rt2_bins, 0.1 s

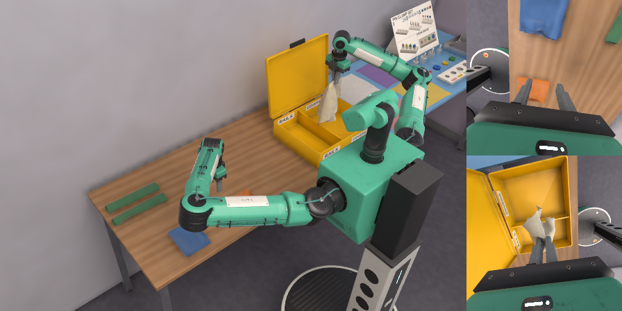R 573 -408 358, -1 -1 -100, -100 1 1, 7. L 511 347 194, 1 -1 -100, 100 -2 1, 50. Base. Camera -554 1061 1519, 59 -45 -67, -62 -79 -1

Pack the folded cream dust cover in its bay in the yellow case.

0 127 140 133 128 128 128 245 128 128 128 128 128 128 138 128 128 128
